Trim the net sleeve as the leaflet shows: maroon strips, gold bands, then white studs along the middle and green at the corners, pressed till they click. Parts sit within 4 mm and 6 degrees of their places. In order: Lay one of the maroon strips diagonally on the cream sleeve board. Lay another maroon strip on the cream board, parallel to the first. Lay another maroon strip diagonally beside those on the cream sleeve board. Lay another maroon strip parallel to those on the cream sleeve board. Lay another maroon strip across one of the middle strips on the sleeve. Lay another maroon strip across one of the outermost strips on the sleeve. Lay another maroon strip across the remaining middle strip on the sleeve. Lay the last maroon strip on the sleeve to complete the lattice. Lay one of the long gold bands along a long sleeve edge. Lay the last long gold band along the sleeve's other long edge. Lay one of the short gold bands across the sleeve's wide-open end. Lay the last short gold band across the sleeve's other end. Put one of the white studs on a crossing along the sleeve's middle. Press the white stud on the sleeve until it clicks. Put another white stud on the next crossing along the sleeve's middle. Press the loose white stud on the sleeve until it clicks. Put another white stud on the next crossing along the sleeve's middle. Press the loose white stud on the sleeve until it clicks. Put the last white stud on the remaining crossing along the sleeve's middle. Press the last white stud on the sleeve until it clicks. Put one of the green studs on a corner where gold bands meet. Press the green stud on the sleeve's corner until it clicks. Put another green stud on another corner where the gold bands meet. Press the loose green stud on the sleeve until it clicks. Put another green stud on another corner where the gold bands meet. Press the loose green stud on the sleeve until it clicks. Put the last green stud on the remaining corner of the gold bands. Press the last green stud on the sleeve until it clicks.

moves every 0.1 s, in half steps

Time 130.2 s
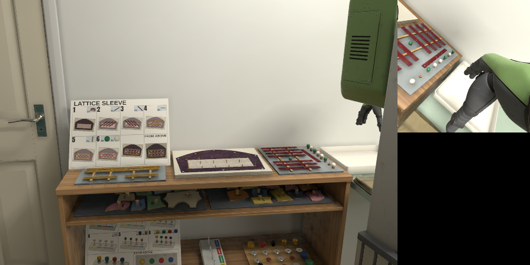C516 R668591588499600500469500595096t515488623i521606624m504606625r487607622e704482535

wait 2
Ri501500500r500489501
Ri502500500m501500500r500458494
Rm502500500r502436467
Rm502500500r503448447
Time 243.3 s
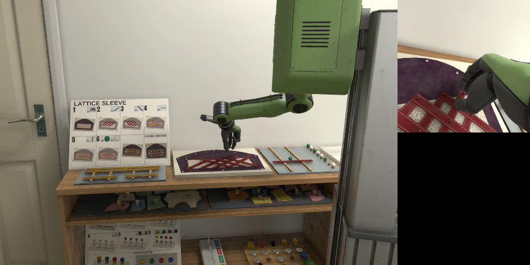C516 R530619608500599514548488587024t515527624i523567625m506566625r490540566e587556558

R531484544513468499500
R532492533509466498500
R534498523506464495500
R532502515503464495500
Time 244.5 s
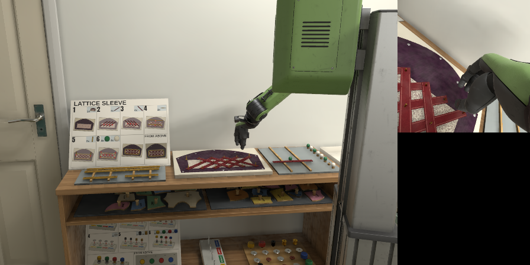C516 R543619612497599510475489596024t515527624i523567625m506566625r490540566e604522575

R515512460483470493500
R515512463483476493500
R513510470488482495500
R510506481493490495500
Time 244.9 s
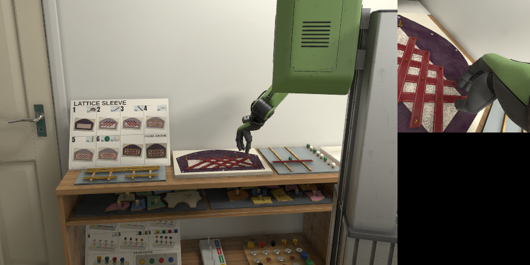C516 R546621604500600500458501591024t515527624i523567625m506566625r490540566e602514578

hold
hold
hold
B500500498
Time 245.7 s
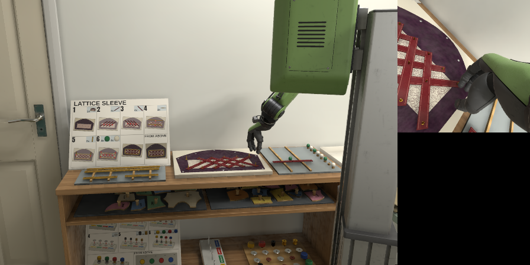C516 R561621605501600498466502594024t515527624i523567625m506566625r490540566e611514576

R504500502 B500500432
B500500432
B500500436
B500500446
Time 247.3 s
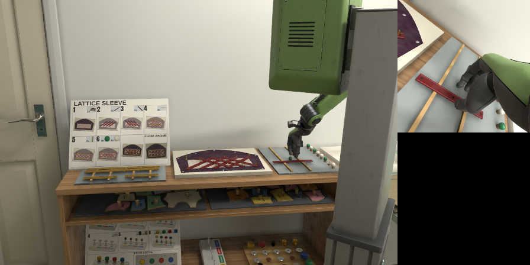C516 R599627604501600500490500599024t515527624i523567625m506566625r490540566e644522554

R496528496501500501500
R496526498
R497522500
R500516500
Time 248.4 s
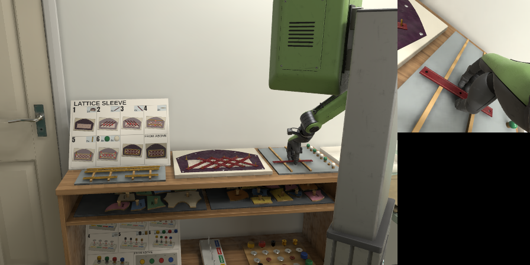C516 R599633604500600501490499599024t515527624i523567625m506566625r490540566e644533547

hold
Rt500505500i500495500
Rt500505500i500495500m500495500
Rt501500500i500495500m500495500
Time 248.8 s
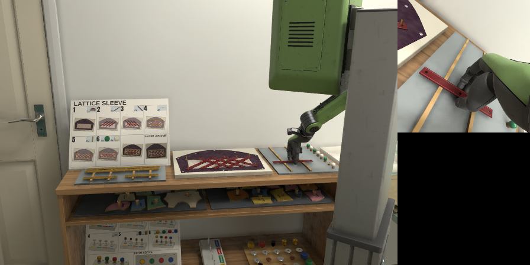C516 R599633604500600501490499599016t514531625i524562626m506562625r490540566e644533547

R500502500t501503499i500499499m500499499
Rt501504499i500499499m500500499r500500499
Ri500500499r500500498
Rr500500497
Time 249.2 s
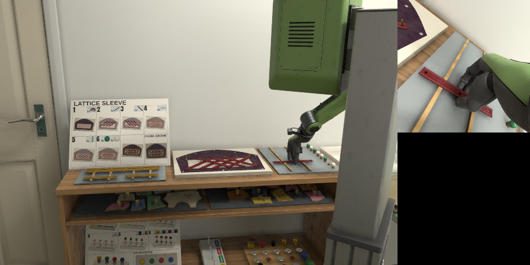C516 R599633603500600501490499599016t515531625i524561625m506562625r490540564e644533547

hold
hold
R499498501
R499492501
R499486501
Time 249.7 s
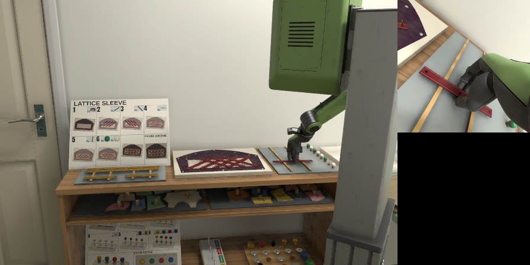C516 R599632603500600501490499599015t515531625i524562625m506562625r490540563e645532547

R499478501
R498468504500502500500
R497462511503504500500
R493470522506508500500
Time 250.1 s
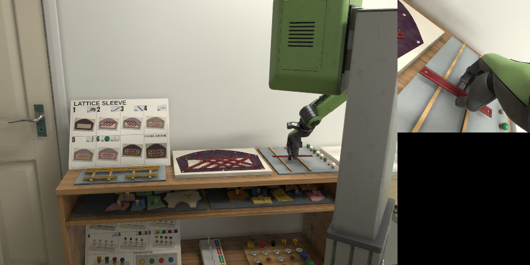C516 R598626605500600501491499600015t515531625i524562625m506562625r490540563e644525553

R491478535510514502500
R489478547515522502500
R488476556517528501500
R490480555518532503500
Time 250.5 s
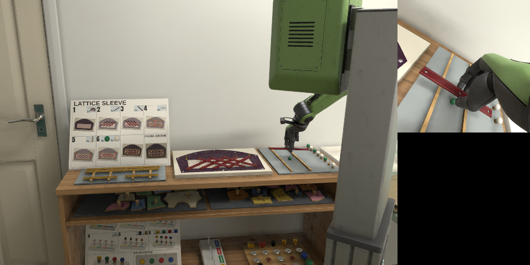C516 R596622614500599510506490599015t515531625i524562625m506562625r490540563e642527554

R494482548515534502500
R498488537513536502500
R503492527510536502500
R505498517507536502500
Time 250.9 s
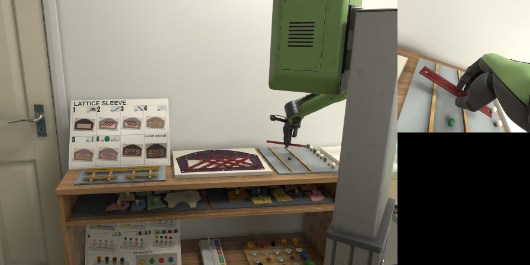C516 R596619622502598519531482593015t515531625i524562625m506562625r490540563e638536552

R505500512505536503500
R498504504503536503500
R496506498500536503500
R490508495500536503500
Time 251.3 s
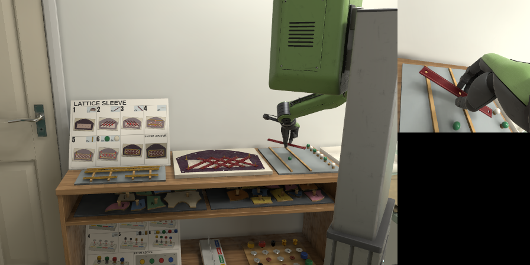C516 R596620624505598520554481582015t515531625i524562625m506562625r490540563e631545551

R483506493498536504500
R476502492498536504500
R469500490496536504500
R461500484494536505500
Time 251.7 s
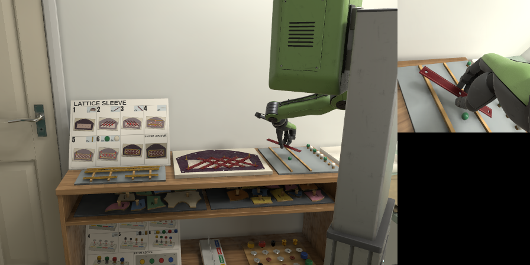C516 R591621622507598517574484565015t515531625i524562625m506562625r490540563e622554550

R455500479491536505500
R446498473488536505500
R442498468487532503500
R448498469487526503500
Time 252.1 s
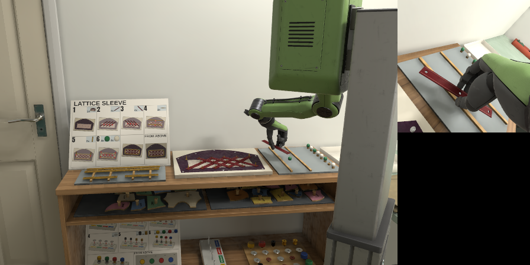C516 R580621616506600507589491545015t515531625i524562625m506562625r490540563e607560550

R460500476491518502500
R478500487496510501500
R493500495
hold
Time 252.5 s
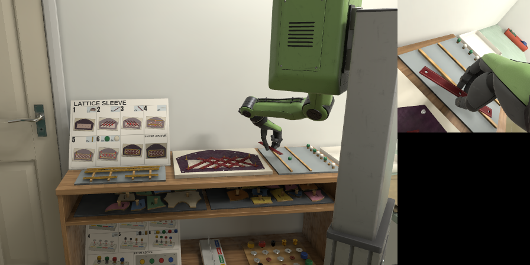C516 R575621613505600503593494537015t515531625i524562625m506562625r490540563e601562551

hold
R499500499500500500500 B500500503
B500500514
B500500529
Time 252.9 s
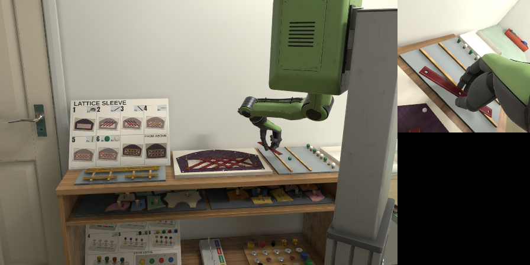C516 R573621613505600502592494538015t515531625i524562625m506562625r490540563e600562551

R497500500 B500500545
R496498501 B500500558
Rt499503499m500498499 B500500567
B500500573
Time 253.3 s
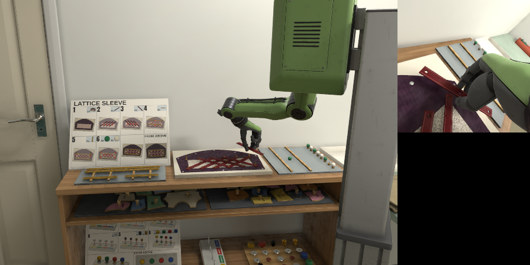C516 R548621611505600503585494552015t515531625i524562625m506562625r490540563e585562554

R499500499500498500500 B500500575
B500500574
B500500569
B500500561
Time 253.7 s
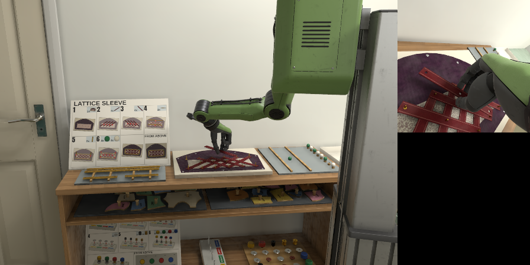C516 R516621602504600504571495570015t514531624i524562625m507561625r490540563e565562554

B500500550
R503500500 B500500536
B500500520
hold
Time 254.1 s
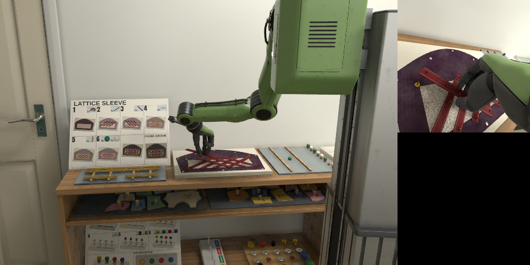C516 R501621594503600505563494577015t514531624i524562625m507561625r490540563e554562553

R501500501500502500500t501504499
hold
hold
hold
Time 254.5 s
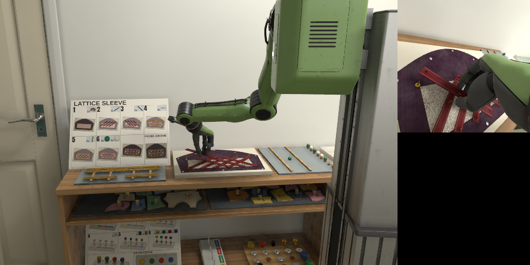C516 R501621595504600505564494577015t515531624i524562625m507562625r490540563e554562553

R496510498499498501500
R493518495496498501500
R493524495496498501500
R495524497497500503500
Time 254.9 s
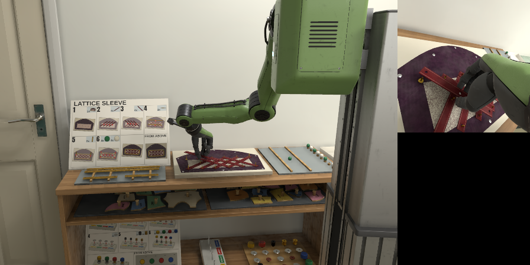C516 R500624594503600502563497578015t515531624i524562625m507562625r490540563e553563551

R499516499
hold
R500500500
hold
hold
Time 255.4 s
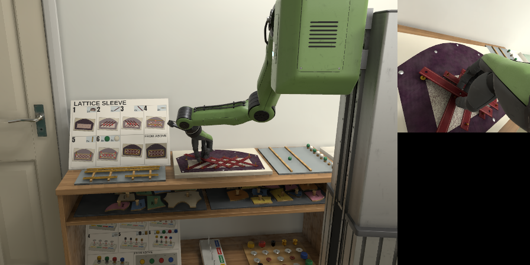C516 R500626594502600502563498577015t515531624i524562625m507562625r490540563e552563551

R499502499
R500504500500498500500
R500508500
R500508500499500501500
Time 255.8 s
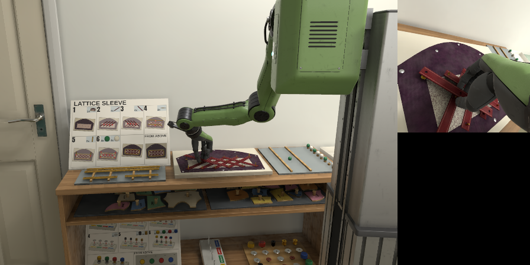C516 R500628594502600501563498578015t515531624i524562625m507562625r490540563e552564551

R499510499
R500508500
R500506500
R500504500
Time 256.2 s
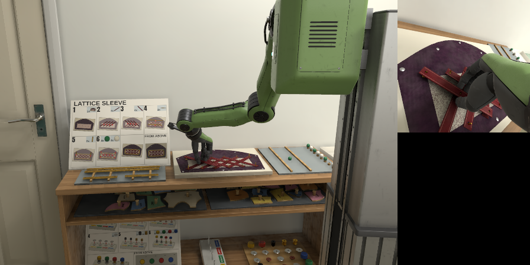C516 R500629594501600501563499578015t515531624i524562625m507562625r490540563e552564550

hold
hold
Rt501502500i500499500m500499500
Rt500499500i500499500m500499500
Rt500498500i500501500m500501500
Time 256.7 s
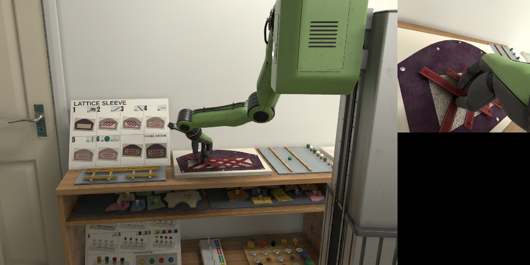C516 R499629594501600501563499578016t515532624i524562626m507562625r490540563e552564550

Rt500497500i500503500m500503500
Rt500496500i500504500m500504500
hold
hold
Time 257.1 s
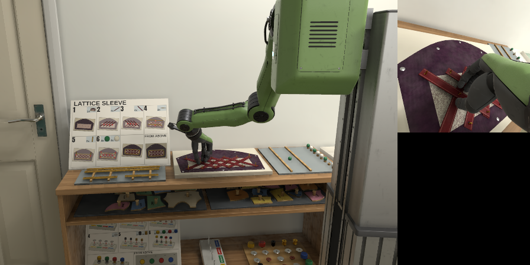C516 R499629594501600501563499578022t515529624i524566625m507566625r490540563e552564550

Rt500496501
R500498500
R500494500
R500488500t500497500
R500482500501500499500t500500499r500500501
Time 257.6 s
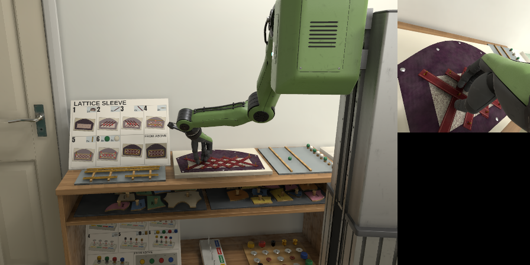C516 R499628594501600501563499578025t514526625i524566626m507566625r490540563e552564550

R499476501501498499500t500501500r500500502
R497470505504498499500r500500503
R492468515504496499500t500501500
R484470527504494502500
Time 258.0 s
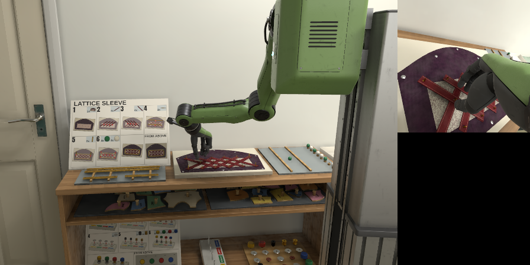C516 R499622595502600503561496579025t515526625i524566626m507566625r490540565e552562552

R477474547503490500500
R472476568501484499500
R473480575500480497500
R481484563500482497500
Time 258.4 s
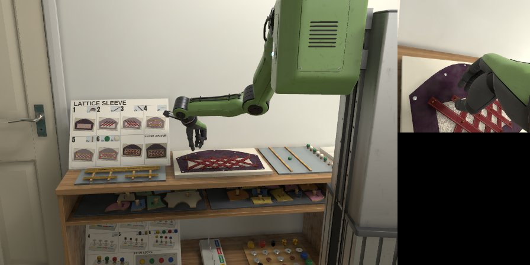C516 R493618608502600504553495585024t515527624i524566626m507566625r490540566e547558557

R489488539501488499500
R496494517
hold
hold
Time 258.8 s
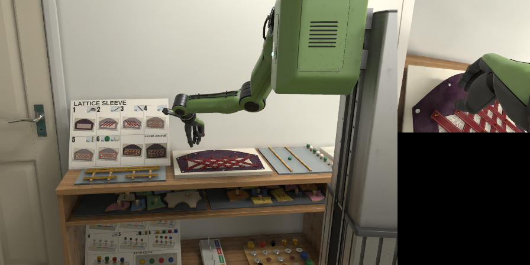C516 R492616613502600505548495587024t515527624i524566626m507566625r490540566e546556558

hold
B500500504
B500500515
B500500531
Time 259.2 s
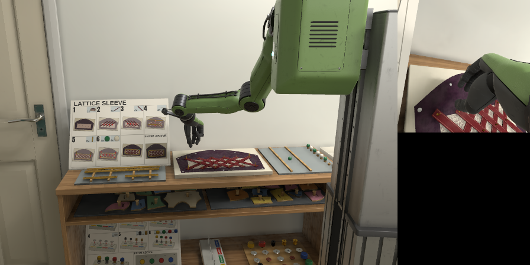C516 R490616612502600505547494588024t515527624i524566626m507566625r490540566e545556558

R497498497 B500500547
R496498496 B500500559
R496498496500498500500 B500500568
B500500572
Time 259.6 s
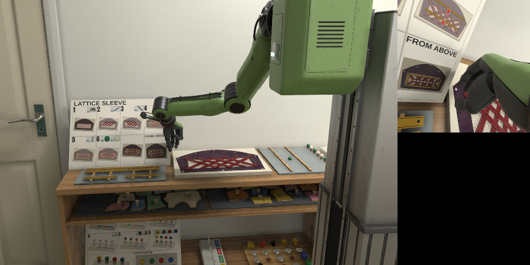C516 R466616596501600505532495595024t515527624i524566626m507566625r490540566e529556552

B500500574
B500500571
B500500565
R500500500 B500500554
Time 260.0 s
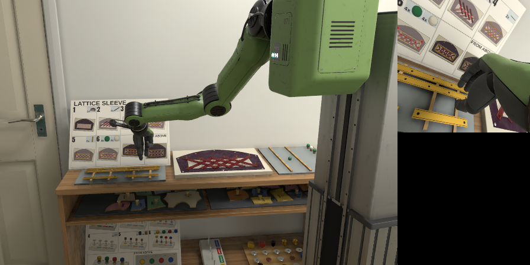C516 R440616571500600506512494599024t515527624i524566626m507566625r490540566e511556541

B500500542
R501500501 B500500526
R503500503500502500500
hold
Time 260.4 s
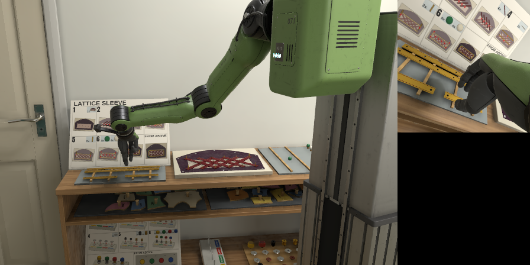C516 R431616559500600506503494600024t515527624i524566626m507566625r490540566e504556535

hold
hold
hold
R499498501
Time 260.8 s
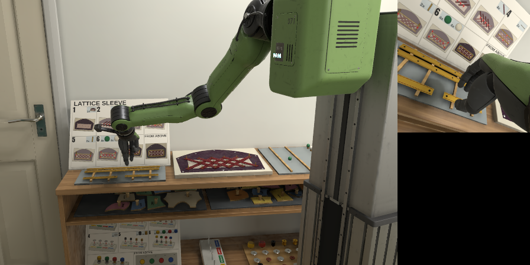C516 R431616560500600506504494600024t515527624i524566626m507566625r490540566e504556535

R486492518501496499500
R474482537503490500500
R463472557506486500500
R458466567506484500500
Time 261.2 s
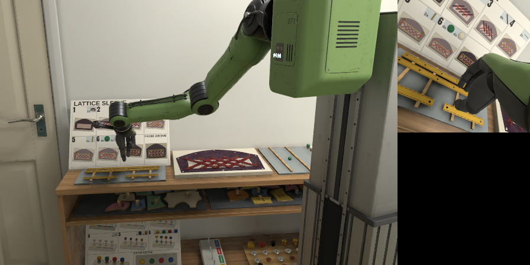C516 R426613567500600507498493600024t515527624i524566626m507566625r490540566e501553537

R464468562506486500500
R475476544504488499500
R489486523
hold
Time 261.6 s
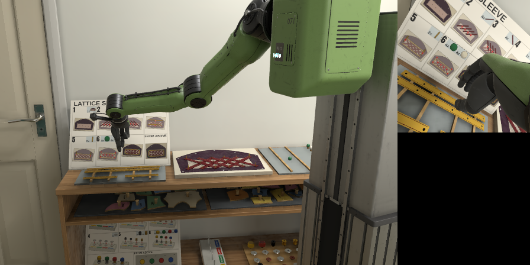C516 R420608577500600510490490599024t515527624i524566626m507566625r490540566e496548539

R501498501501500501500
hold
R501500499
R500510497e500510500
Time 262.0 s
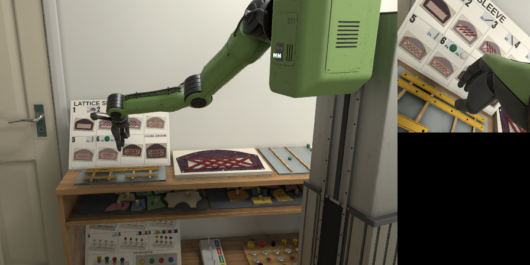C516 R420608577499599510490490599024t515527624i524566626m507566625r490540566e497548539

R500526497e500528500
R500542500e499542499
R499550501e499546499
R499548501e499546499
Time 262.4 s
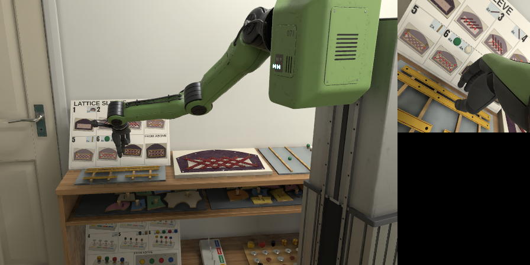C516 R420616577499599510490490599024t515527624i524566626m507566625r490540566e497556539

R499540499e500544500
R500522497e500528500
hold
hold
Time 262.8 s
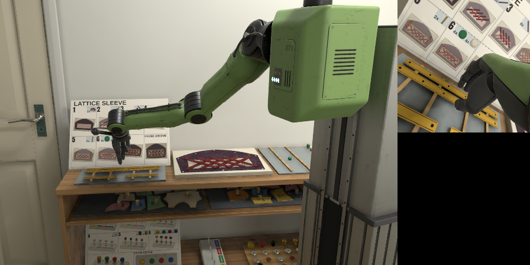C516 R420621577499599510490490599024t515527624i524566626m507566625r490540566e497562539

hold
hold
R500502500
R500508500
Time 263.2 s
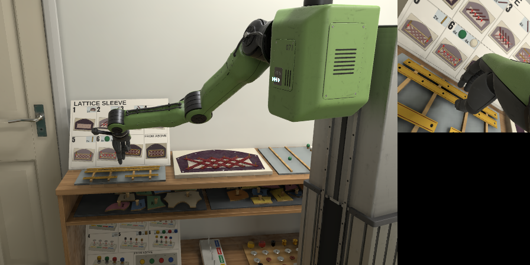C516 R420621577499599510490490599024t515527624i524566626m507566625r490540566e497562539

R500522503497500500500
R500530503494500500500
R500534503
R501530501496498498500
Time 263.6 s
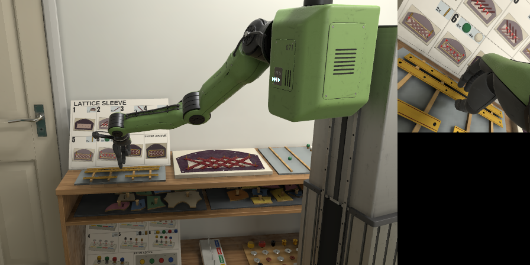C516 R420627577499600507490493599024t515527624i524566626m507566625r490540566e495562537

R501524501497498500500
R500516500497500500500
R501512501
R500508500
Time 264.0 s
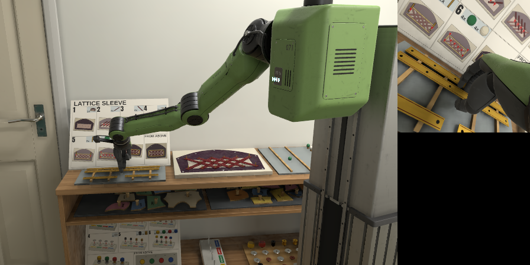C516 R420631577500600505489495599024t515527624i524566626m507566625r490540566e494562535

R500506497500500500500
R500504494
R501502489500500500500
R501504483
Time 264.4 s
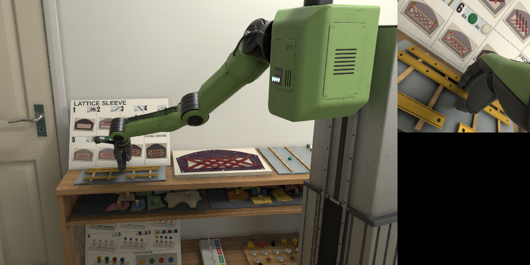C516 R421631577499600505489495599024t515527624i524566626m507567625r490540566e494563535

R503504482i499500500
R503502482
R503504482499500499500m499499500
R501504486
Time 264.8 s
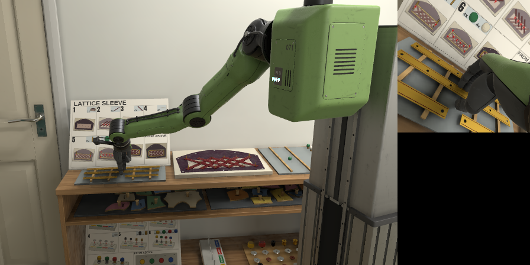C516 R421631573500600505489495599025t515527624i523567626m506567625r490540566e496564535

hold
R499500499
R499494501
R498492507501500501500i501500500
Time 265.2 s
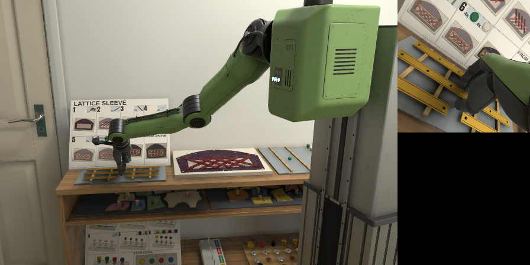C516 R421631572500600504489496599024t515527624i523566625m506566625r490540566e496564535

R499494514m501500500
R499500514
hold
R500500500
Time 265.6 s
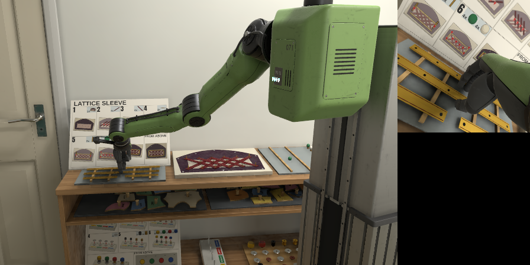C516 R421631575499600505489495599024t515527624i524566625m507566625r490540566e495564535

hold
hold
hold
R501504499499502499500
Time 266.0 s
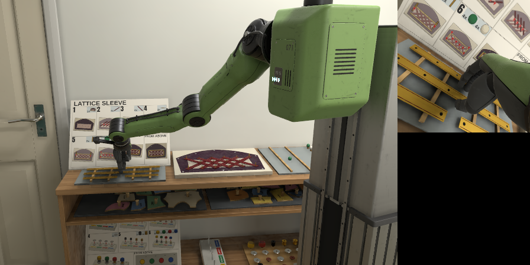C516 R421631574499600505489495599024t515527624i524566625m507566625r490540566e495564535

R501510499497504500500
R500512497
R501510499
R500506500499500499500
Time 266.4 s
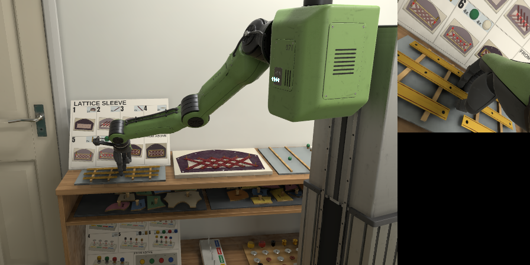C516 R421633574500600503490497599024t515527624i524566625m507566625r490540566e495564534

hold
hold
Rt501500500
Rt501505500i500495500m500495500
hold
